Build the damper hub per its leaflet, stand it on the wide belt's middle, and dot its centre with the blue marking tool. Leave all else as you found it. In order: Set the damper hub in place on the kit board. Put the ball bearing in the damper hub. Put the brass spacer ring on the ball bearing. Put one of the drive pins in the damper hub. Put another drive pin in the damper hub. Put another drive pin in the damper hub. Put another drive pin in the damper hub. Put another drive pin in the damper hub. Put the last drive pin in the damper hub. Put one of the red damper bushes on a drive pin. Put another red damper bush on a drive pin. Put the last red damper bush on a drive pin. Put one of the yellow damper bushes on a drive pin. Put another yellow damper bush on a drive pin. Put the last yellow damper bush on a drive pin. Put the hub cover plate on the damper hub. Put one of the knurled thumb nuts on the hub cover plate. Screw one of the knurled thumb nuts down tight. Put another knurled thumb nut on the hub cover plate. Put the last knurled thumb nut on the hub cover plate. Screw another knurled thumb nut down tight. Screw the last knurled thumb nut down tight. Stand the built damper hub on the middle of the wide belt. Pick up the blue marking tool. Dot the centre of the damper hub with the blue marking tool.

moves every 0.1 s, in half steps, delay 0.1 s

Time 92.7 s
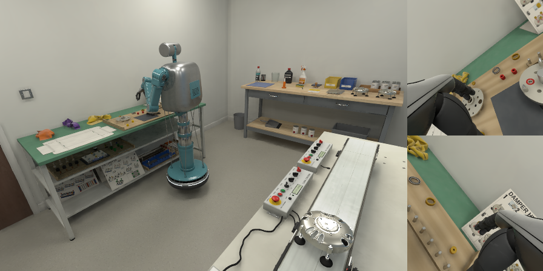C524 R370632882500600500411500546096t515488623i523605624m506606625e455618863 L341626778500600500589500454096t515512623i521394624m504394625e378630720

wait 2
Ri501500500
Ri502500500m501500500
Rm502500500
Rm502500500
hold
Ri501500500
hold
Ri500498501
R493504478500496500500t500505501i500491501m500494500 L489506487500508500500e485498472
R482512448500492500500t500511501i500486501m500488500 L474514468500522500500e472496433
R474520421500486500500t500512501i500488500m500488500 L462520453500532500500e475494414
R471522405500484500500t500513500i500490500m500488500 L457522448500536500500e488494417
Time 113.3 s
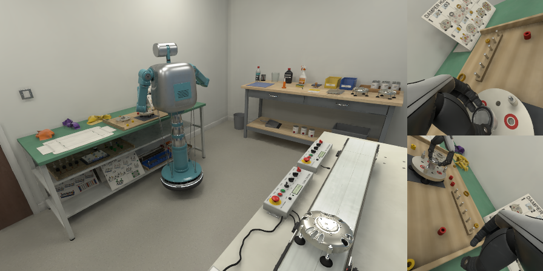C524 R409640878500600500401500510013t515527625i515566626m506543574e499602852 L337655809509599487531485406033t516478624i524430625m506430625e349632727

Lt500502500m500499500
Lt500502500i500498500m500498500
Lt500505500i500495500m500496500
Lt500509500i500489500m500490500
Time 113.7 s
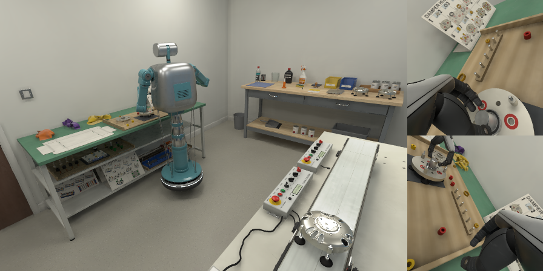C524 R409640878500600500401500510013t515527625i515566626m506543574e499602852 L337655809509599487531485406037t516480624i524429625m506428625e349632727

Lt500509500m500490500
hold
Li500497500
hold
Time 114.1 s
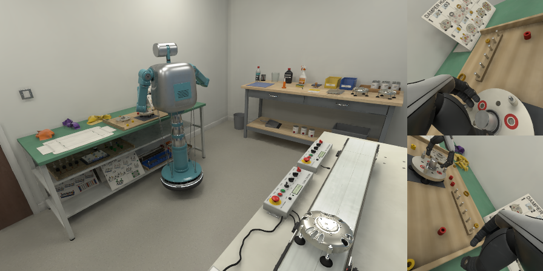C524 R409640878500600500401500510013t515527625i515566626m506543574e499602852 L337655809508599487531485406057t515489624i524418625m506417625e349632727

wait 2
L501500498
L500502496
L500502496
L502500496
L502500496
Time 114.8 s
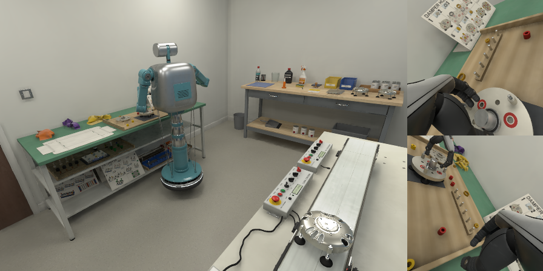C524 R409640878500600500401500510013t515527625i515566626m506543574e499602852 L337655809509599487531485406057t516489624i524417625m506417625e350632727

hold
hold
hold
L490478519503496504500t500497500i500501500m500501500
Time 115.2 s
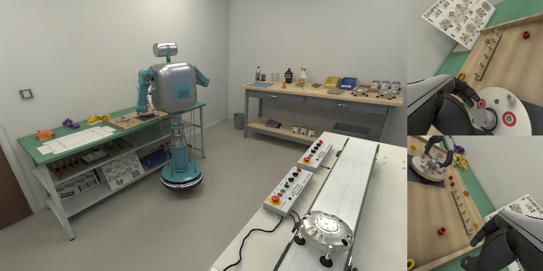C524 R409640878500600500401500510013t515527625i515566626m506543574e499602852 L337655808509599487531485406057t516489624i524417625m506417625e350632726

L478460545504494505500t500493500i500503501m500503500e472488544
L468474569505492503500t500498500i500501500m500501500e461480556
L459500582505490503500i500501500m500501500e468478560
L455516589507492504500e467474557
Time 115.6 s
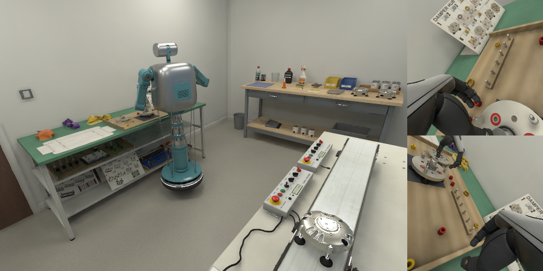C524 R409640878500600500401500510013t515527625i515566626m506543574e499602852 L332650819507599490536489407052t516486625i524419625m506419625e345630734

L457524590506492506500e460468554
L455530589506492506500e462464555
L455530589507492504500e463458557
L457530590509492505500e467452562
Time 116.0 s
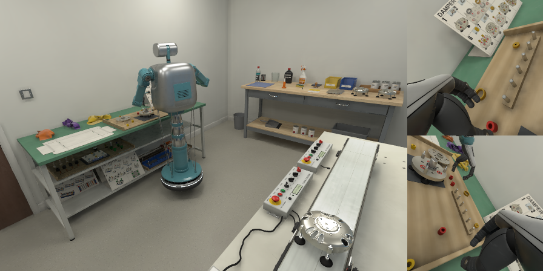C524 R409640878500600500401500510013t515527625i515566626m506543574e499602852 L322656838504600494542493409053t515487624i524419625m506419625e337623747

L457532586509492505500e486456565
L463536575507492504500e507464565
L470536561507494504500
L484524535505496503500
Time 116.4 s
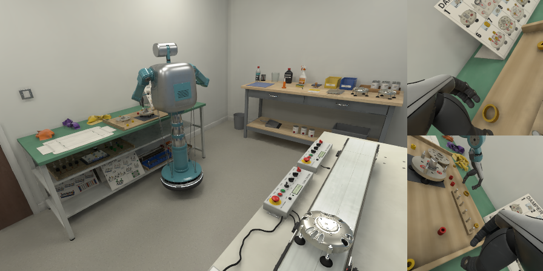C524 R409640878500600500401500510013t515527625i515566626m506543574e499602852 L313663856501600498547498412053t515487624i524419625m506419625e334613761

R500500500
hold
hold
L501528503
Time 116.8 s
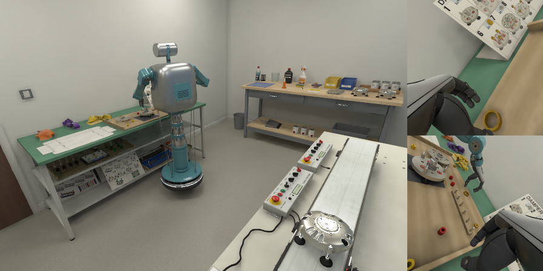C524 R409640878500600500401500510013t515527625i515566626m506543574e499602852 L312665859501600500548500412053t515487624i524419625m506419625e335611766

L502552505501500503500
L503554504
L501540503
L500524500
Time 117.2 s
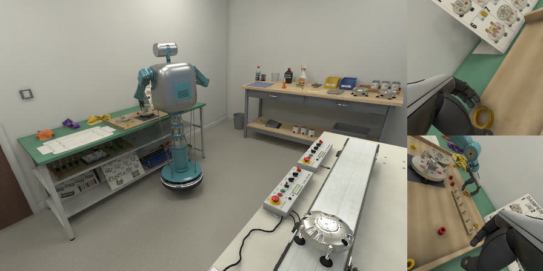C524 R409641878500600500401500510013t515527625i515566626m506543574e499602852 L312674859500600500548500412053t515487624i524419625m506419625e338611768

hold
hold
Lt500498500i500503500m500503500
Lt500495500i500505500m500505500
Li500505500m500505500
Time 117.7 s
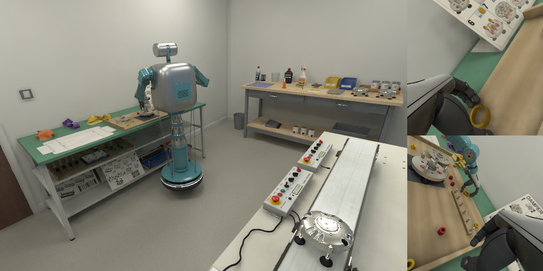C524 R409640878500600500401500510013t515527625i515566626m506543574e499602852 L312676859499600500548501412052t515487624i524420625m506420625e339611769

Li500505500m500505500
Lt500496500i500505500m500505500
Lt500496500i500505500m500505500
Lt500495500i500505500m500505500
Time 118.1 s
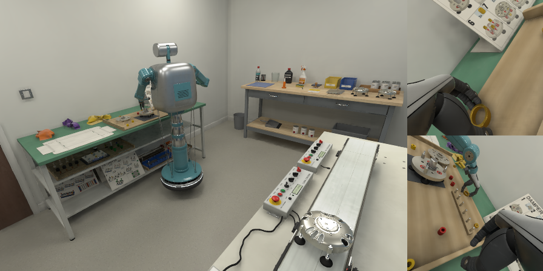C524 R409640878500600500401500510013t515527625i515566626m506543574e499602852 L312676859500600500548500412042t515483625i524427625m506426625e339611769

Lt500495500i500505500m500505500
Lt500499500i500505500m500505500
Lt500496499i500501499m500501499
Lt500491498i499502499m500502498
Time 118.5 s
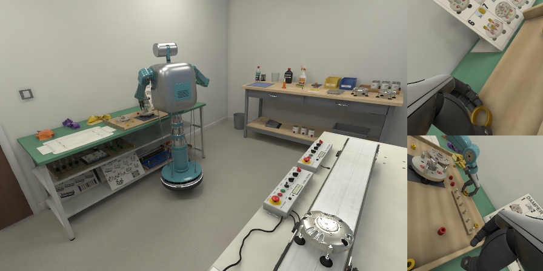C524 R409640878500600500401500510013t515527625i515566626m506543574e499602852 L312676859500600500548500412035t515482625i524432626m506431626e339611769

Lt501486497i499503499m500503498
L500498500i499505499m500505499
L499490502m500506499
L500478500i499506499
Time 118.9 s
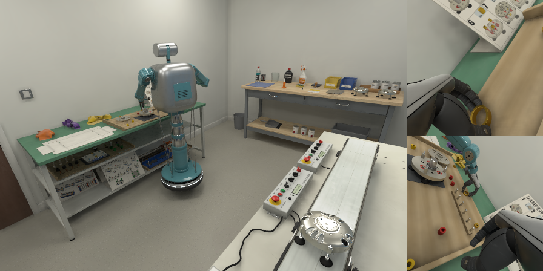C524 R409640878500600500401500510013t515527625i515566626m506543574e499602852 L312675859499600500548500412034t516479624i524431625m506430625e339611769

L504456493t500489498
L509438482
L517432464
L526434446
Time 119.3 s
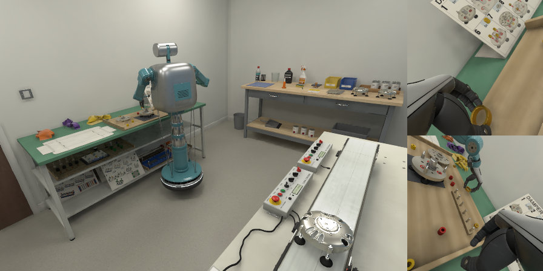C524 R409640878500600500401500510013t515527625i515566626m506543574e499602852 L314665857499600501548501412034t515479624i524431625m506430625e337613764

L535448430
L539464419
L540476415e490526425
L541482413
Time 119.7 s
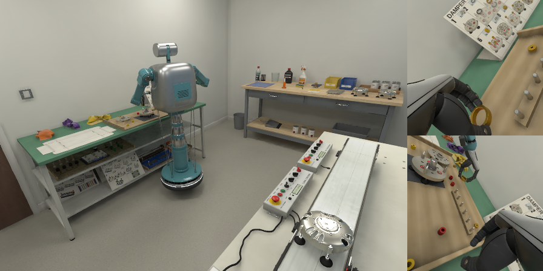C524 R409640878500600500401500510013t515527625i515566626m506543574e499602852 L321655841499600501548501413034t515479624i524431625m506430625e334620750

L544484412
L542484411
L542484411
L540488415
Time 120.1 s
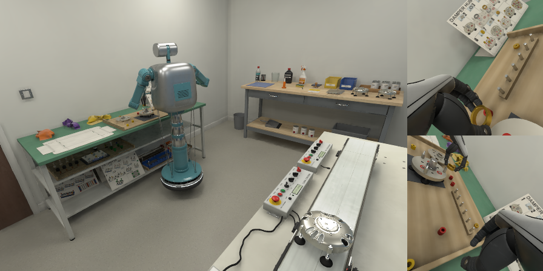C524 R409640878500600500401500510013t515527625i515566626m506543574e499602852 L330651823499600501548502412034t515479624i524431625m506430625e333624733

L537500425
L530510439
L517508464
hold
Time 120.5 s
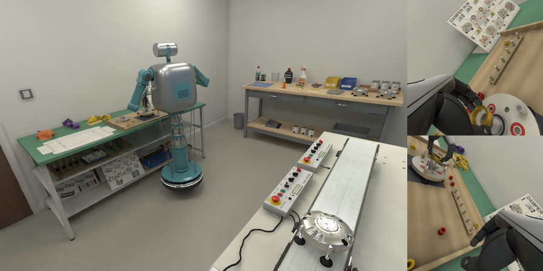C524 R409640878500600500401500510013t515527625i515566626m506543574e499602852 L337651808499600501548501412034t515479624i524431625m506430625e335626719

hold
L502502501498500499500
hold
L498502504
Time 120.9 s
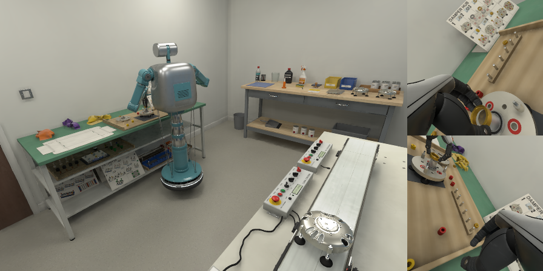C524 R409640878500600500401500510013t515527625i515566626m506543574e499602852 L338651807500600500548500412034t515479624i524431625m506430625e336626718

L497502505499500497500
L500504504
L501504503
L500508500
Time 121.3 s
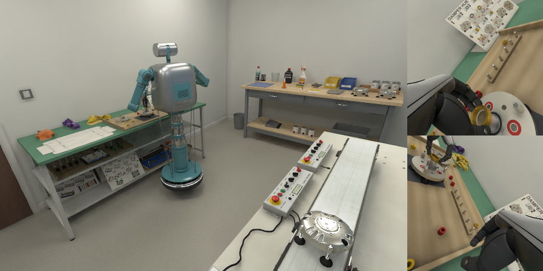C524 R409640878500600500401500510013t515527625i515566626m506543574e499602852 L337652808501600500548499412034t515479624i524431625m506430625e336626718

L500510500
L500512500
L500512500
L501514498
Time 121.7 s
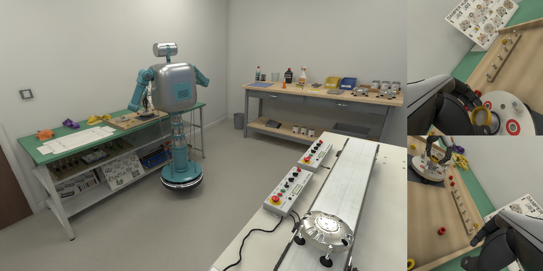C524 R409640878500600500401500510013t515527625i515566626m506543574e499602852 L337654808501600500548500412034t515479624i524431625m506430625e336626718

L501516498
L500522500
L500524500
L502520501
